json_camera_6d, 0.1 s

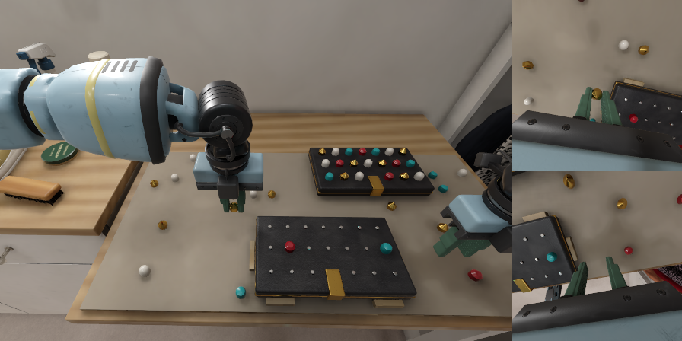R 344 135 404, -1 70 71, 100 1 0, 34. L -44 69 467, 0 70 71, 100 1 -1, 18. Base. Head 0 46. Camera 476, 0 -70 -72
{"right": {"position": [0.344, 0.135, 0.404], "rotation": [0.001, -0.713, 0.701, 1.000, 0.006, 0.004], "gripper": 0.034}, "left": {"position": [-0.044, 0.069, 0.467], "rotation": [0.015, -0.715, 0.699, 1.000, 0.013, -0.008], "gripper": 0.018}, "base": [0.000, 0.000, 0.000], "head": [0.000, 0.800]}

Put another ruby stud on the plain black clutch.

{"right": {"position": [0.387, 0.144, 0.400], "rotation": [0.002, -0.713, 0.702, 1.000, 0.005, 0.003], "gripper": 0.034}, "left": {"position": [-0.007, 0.077, 0.460], "rotation": [0.015, -0.715, 0.699, 1.000, 0.012, -0.010], "gripper": 0.000}, "base": [0.000, 0.000, 0.000], "head": [0.001, 0.800]}
